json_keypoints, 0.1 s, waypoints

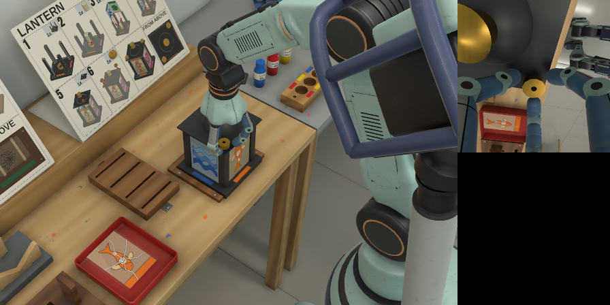R 349 -156 172, 0 0 -100, -80 60 0, 35, tips 0 -25 146, 22 13 147, -22 13 146. Base. Camera 59 656 1099, 22 -63 -74, -94 -33 0
{"arm": {"points": [349.6, -156.1, 291.7, 371.3, -172.4, 171.6, 327.3, -139.9, 171.7], "thumb": [0.0, -25.2, 146.2], "index": [21.9, 12.6, 146.7], "middle": [-22.1, 13.0, 146.5]}, "base": [0.0, 0.0, 0.000]}

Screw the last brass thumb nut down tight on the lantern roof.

{"arm": {"points": [349.6, -155.9, 291.7, 367.0, -169.2, 171.6, 331.7, -142.9, 171.7], "thumb": [0.0, -21.2, 146.2], "index": [16.2, 9.2, 146.7], "middle": [-18.1, 10.0, 146.5]}, "base": [-0.3, 0.2, 0.000]}
